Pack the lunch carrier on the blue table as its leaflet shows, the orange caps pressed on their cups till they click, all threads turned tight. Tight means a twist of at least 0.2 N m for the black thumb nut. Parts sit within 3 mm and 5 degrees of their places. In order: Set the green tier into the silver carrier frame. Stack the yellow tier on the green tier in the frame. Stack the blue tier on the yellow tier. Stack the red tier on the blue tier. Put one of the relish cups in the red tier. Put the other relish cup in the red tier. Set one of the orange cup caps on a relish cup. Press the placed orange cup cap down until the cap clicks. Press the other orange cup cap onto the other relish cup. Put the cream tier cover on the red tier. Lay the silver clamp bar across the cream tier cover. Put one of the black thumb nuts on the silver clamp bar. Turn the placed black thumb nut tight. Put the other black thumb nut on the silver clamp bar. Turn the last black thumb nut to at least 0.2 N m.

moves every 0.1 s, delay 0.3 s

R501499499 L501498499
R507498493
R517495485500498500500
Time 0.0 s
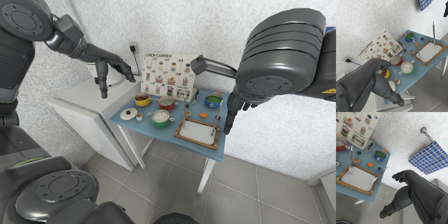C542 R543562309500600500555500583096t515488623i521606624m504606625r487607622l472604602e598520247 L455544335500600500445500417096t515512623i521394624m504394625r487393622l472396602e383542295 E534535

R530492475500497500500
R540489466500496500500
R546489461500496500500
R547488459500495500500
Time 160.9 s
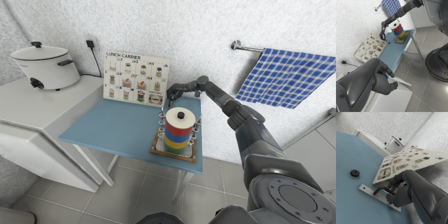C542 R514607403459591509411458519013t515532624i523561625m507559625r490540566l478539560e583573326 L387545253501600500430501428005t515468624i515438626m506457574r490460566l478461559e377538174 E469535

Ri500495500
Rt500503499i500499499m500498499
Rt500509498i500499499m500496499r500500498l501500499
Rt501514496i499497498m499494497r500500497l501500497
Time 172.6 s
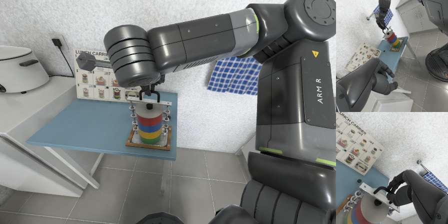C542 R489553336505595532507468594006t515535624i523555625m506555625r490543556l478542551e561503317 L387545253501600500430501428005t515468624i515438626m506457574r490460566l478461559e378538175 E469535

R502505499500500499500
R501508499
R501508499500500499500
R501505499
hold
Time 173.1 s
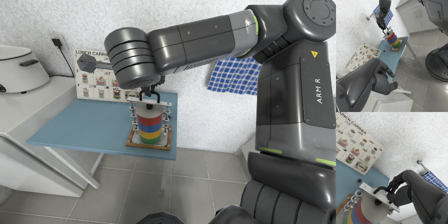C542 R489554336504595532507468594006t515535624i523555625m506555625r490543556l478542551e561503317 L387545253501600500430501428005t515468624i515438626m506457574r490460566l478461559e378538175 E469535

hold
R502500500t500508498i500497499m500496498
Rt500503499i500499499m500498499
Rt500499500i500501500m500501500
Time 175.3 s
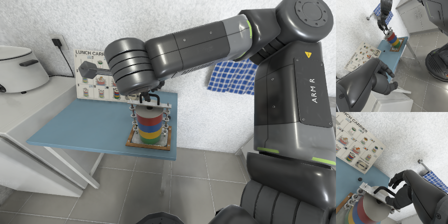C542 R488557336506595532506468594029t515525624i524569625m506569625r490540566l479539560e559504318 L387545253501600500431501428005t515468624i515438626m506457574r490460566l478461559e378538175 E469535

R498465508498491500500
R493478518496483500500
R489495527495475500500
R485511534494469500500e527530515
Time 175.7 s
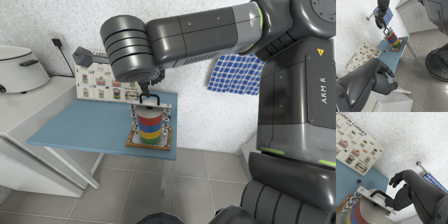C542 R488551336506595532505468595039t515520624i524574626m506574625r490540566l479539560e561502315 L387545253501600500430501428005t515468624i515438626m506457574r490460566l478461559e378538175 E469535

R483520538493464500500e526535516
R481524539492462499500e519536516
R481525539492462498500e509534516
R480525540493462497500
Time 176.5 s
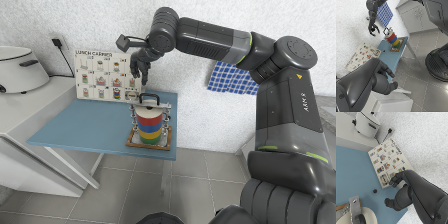C542 R475555360492599511432486572041t515519624i524575625m506575625r490540566l479539560e574521324 L387545253501600500431501428005t515468624i515438626m506457574r490460566l478461559e378538175 E469535

R483546529497470496500
R487551522499477497500e461530509
R491555515500484498500
R496555508501491498500
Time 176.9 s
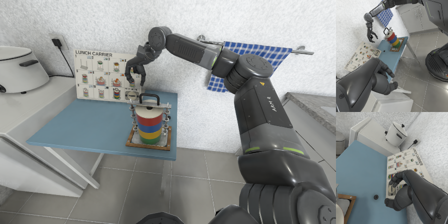C542 R467568375496600502406496533041t515519624i524575625m506575625r490540566l479539560e560533332 L387545253501600500430501428005t515468624i515438626m506457574r490460566l478461559e378538175 E469535

R499553503500496499500
R501544501
R501532500
R502516500
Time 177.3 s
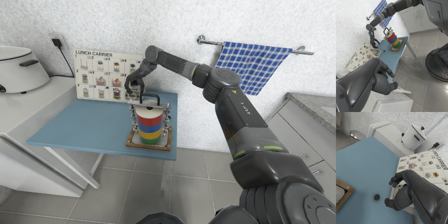C542 R463589381500600499400500509041t515519624i524575625m506575625r490540566l479539560e549545334 L387545253501600500430501428005t515468624i515438626m506457574r490460566l478461559e378538174 E469535

R502505499
R501499499
hold
hold
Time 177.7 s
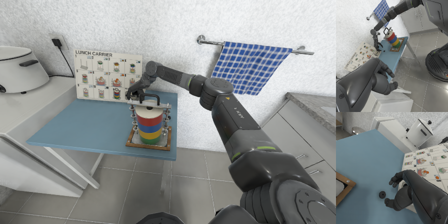C542 R463602381500600499400501508041t515519624i524575625m506575625r490540566l479539560e548552335 L387545253501600500431501428005t515468624i515438626m506457574r490460566l478461559e378538174 E469535

R501499500
R501501500
R501510500501499501500e500503500
R500520500
R500526501
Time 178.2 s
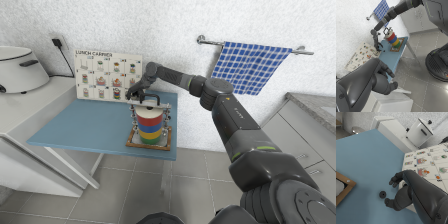C542 R463603382500600499400501508041t515519624i524575625m506575625r490540566l479539560e548552335 L387545253501600500430501428005t515468624i515438626m506457574r490460566l478461559e378538174 E469535

R500526500
R501521500
R501515499
R501507500
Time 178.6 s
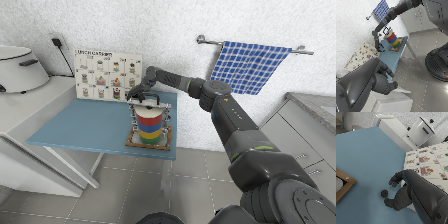C542 R463608382500600500400500507041t515519624i524575625m506575625r490540566l479539560e548555335 L387545253501600500430501428005t515468624i515438626m506457574r490460566l478461559e378538174 E469535

R501503499
hold
hold
hold
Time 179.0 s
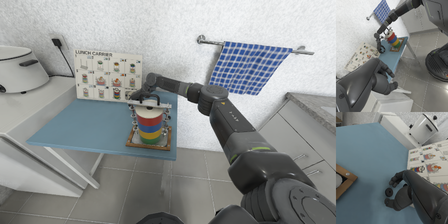C542 R463616382500600500400500507041t515519624i524575625m506575625r490540566l479539560e547559335 L387545253501600500430501428005t515468624i515438626m506457574r490460566l478461559e378538174 E469535

Rt500507500i500496500m500495500
hold
Ri500496500m500495500
Rt500505500i500496500m500495500
Rt500504500i500496500m500495500
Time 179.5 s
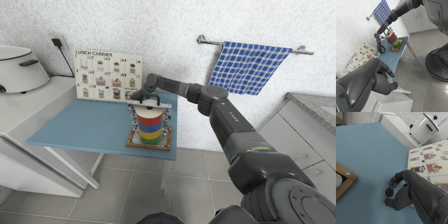C542 R463617382500600500400500507036t515522625i524573625m506573625r490540566l479539560e547559335 L387545253501600500430501428005t515468624i515438626m506457574r490460566l478461559e378538174 E469535

Rt500504500i500496500m500495500
Rt500504500i500496500m500495500
Rt500499500i500496500m500499500
Ri500495500m500500499
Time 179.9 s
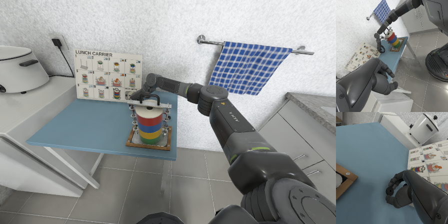C542 R463616382500600500400500507024t515528625i524568625m506566625r490540566l479539560e547559335 L387545253501600500431501428005t515468624i515438626m506457574r490460566l478461559e378538174 E469535

Rt501506499i500499500m500497499l500500499
Rt501514497i499498499m500494498r500500497l500500498
Rl501500497
Ri499496499m500494498r500500497
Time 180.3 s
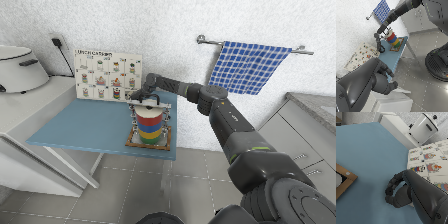C542 R463616382500600500400500507023t515527625i524564626m506565625r490540566l479539560e547559335 L387545253501600500430501428005t515468624i515438626m506457574r490460566l478461559e378538174 E469535

Rt501512496i499494498m500493497r500500497l501501497
Rr500500497
Rt501513496r500500497l500500498
Rr500500497l500500498
R501496499t501514496l500500498
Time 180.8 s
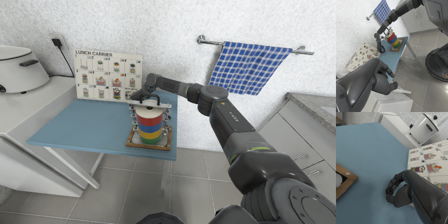C542 R463616382500600500400500507020t515530625i523565625m506564625r490540562l479539556e547559335 L387545253501600500430501428005t515468624i515438626m506457574r490460566l478461559e378538174 E469535

R501485499m499493498r500501497l500501498
R502471500l500501498
R502454499t501515496i500494499e503476500
R502444497500502500500m500492497r499501499l500501499e503469500
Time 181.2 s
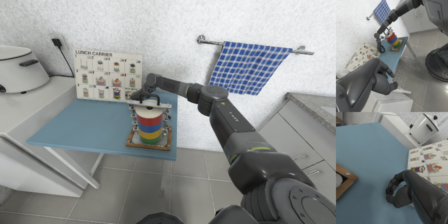C542 R463616382500600500400500507020t515530624i523565625m506564625r491540559l479540553e547559335 L387545253501600500430501428005t515468624i515438626m506457574r490460566l478461559e378538174 E469535

R502438491500504500500e509466498
R504439484500507500500t501514496i499493498r499502499l500501499e515467497
R506443475500512500500e522466495
R507447467500516500500t501516495m500491496e526463492
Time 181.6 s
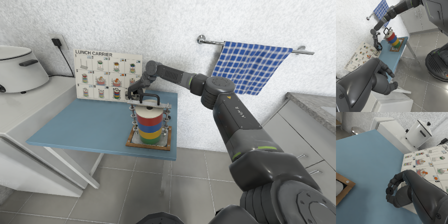C542 R463598381500600500400500509019t515531624i524565625m506564625r490541557l478541551e549551335 L387545253501600500430501428005t515468624i515438626m506457574r490460566l478461559e378538174 E469535

R508452459499520500500i498493498
R509459453499523500500
R510462449499525500500
R510464448499525500500
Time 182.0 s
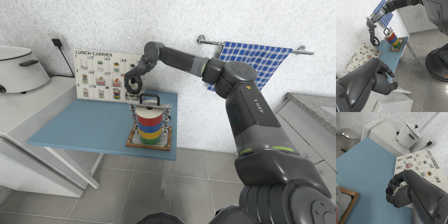C542 R465577371500600501403499525019t515530624i524565625m506564625r490543556l478542551e557537333 L387545253501600500430501428005t515468624i515438626m506457574r490460566l478461559e378538174 E469535

R510466449499525500500e509465483
R509468451499525500500e502464482
R508473459500521500500
R506479469500516500500
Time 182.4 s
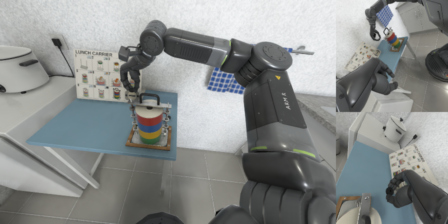C542 R468564354500600501414499552019t515530624i523565625m506564625r490543556l478542551e566523327 L387545253501600500430501428005t515468624i515438626m506457574r490460566l478461559e378538175 E469535

R504489483
R502495493499503500500
hold
hold
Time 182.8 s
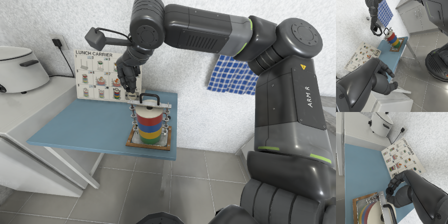C542 R471554339499600501432498574019t515530624i523565625m506564625r490543556l478542551e567512322 L387545253501600500431501428005t515468624i515438626m506457574r490460566l478461559e378538175 E469535

hold
hold
hold
R501506500
R501513501499501499500
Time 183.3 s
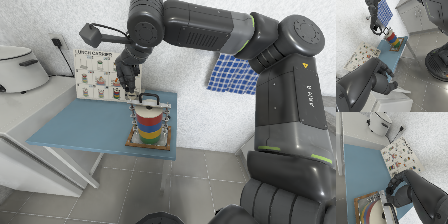C542 R471553337499600501434499576019t515530624i523565625m506564625r490543556l478542551e567511321 L387545253501600500430501428005t515468624i515438626m506457574r490460566l478461559e378538175 E469535

R501516500
R501512500
R502508499
R502506500
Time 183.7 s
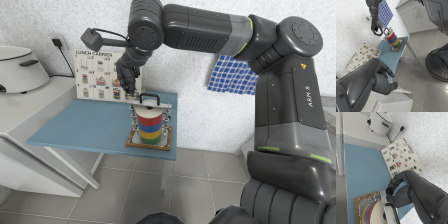C542 R471554337500600501434499575019t515530624i523565625m506564625r490543556l478542551e567512322 L387545253501600500431501428005t515468624i515438626m506457574r490460566l478461559e378538175 E469535

hold
R501501500
hold
Rt500516495
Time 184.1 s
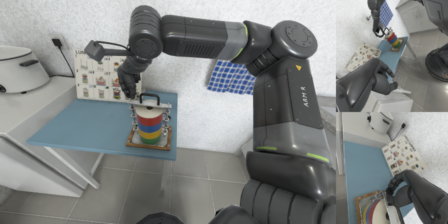C542 R471559337501600500435500576019t515530624i523565625m506564625r490543556l478542551e567513322 L387545253501600500430501428005t515468624i515438626m506457574r490460566l478461559e378538175 E469535

hold
hold
hold
R502500500
R502501500
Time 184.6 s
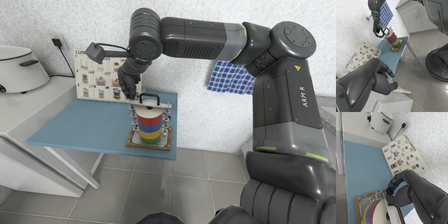C542 R471560337501600500435501576019t515530624i523565625m506564625r490543556l478542551e566513323 L387545253501600500431501428005t515468624i515438626m506457574r490460566l478461559e378538175 E469535

R502502500
R501502499
R501503499
hold
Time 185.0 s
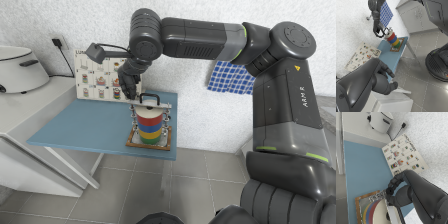C542 R471560337501600500435501576019t514530624i523565625m506564625r490543556l478542551e567514323 L387545253501600500431501428005t515468624i515438626m506457574r490460566l478461559e378538175 E469535

R502502500
R502502500
hold
hold
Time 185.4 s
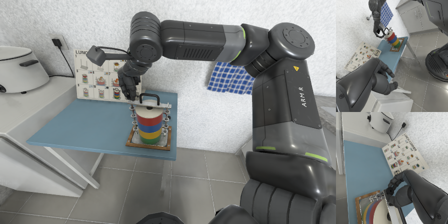C542 R471561337500600500435500576019t514531624i523565625m506564625r490543556l478542551e566514323 L387545253501600500431501428005t515468624i515438626m506457574r490460566l478461559e378538175 E469535

hold
R502501499
R502503499e501500500
R502505499e501500500
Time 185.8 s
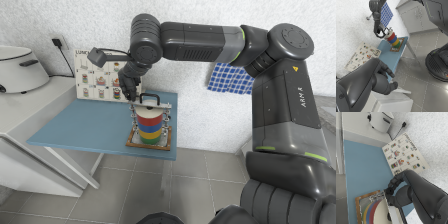C542 R471562337501600500435501576019t514530624i523565625m506564625r490543556l478542551e567514323 L387545253501600500431501428005t515468624i515438626m506457574r490460566l478461559e378538175 E469535

R501504499e500498499
R501503499500505501500
R502501499500511501500
R502500499500517500500
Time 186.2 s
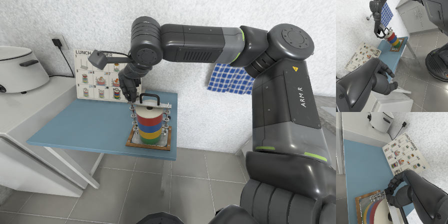C542 R471563337500600500435500576019t514531624i523565625m506564625r490543556l478542551e567514323 L387545253501600500430501428005t515468624i515438626m506457574r490460566l478461559e378538175 E469535

R502500500500518499500
R502500500500513500500
hold
R502500500500502500500t503515495i499492497m500490496
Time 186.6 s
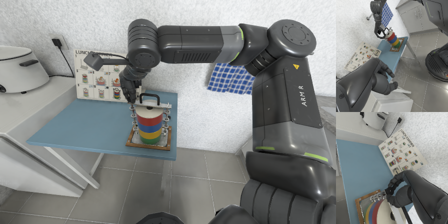C542 R471564337499600500445500583019t514531624i523565625m506564625r490543556l478542551e565512322 L387545253501600500430501428005t515468624i515438626m506457574r490460566l478461559e378538175 E469535

hold
hold
Rt501508498i499496499m500495498
Rt499500500i500500501m500500501
